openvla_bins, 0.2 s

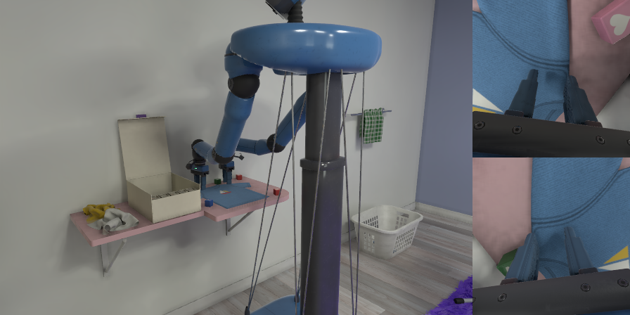R -51 134 1914, 2 98 21, 46 17 -87, 36. L -193 158 1811, 1 98 21, -74 -13 66, 36. Base. Camera 556, -1 -98 -21

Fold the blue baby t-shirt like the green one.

128 133 129 128 128 128 98 128 132 129 128 128 128 99 128 128 128
